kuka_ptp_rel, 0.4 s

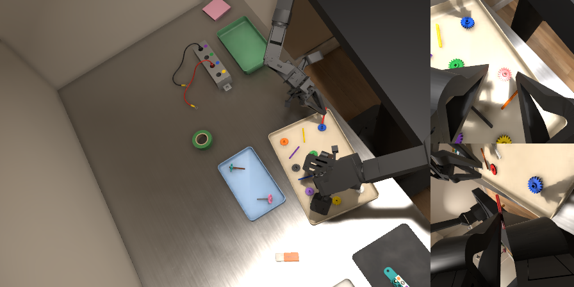R joints 44 48 68 -111 -62 -8, 367 62 83, -37 79 -49, 8 -50 -86, 3. L joints 23 33 91 36 76 48, 395 204 49, -44 -43 -79, -66 75 -3, 40. Camera 638 571 1188, 3 -45 -89, -90 38 -23

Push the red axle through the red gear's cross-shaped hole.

R: GRIP(0.0)
L: PTP_REL {A1 -0.22, A2 0.56, A3 -0.87, A4 -2.64, A5 1.35, A6 0.95}
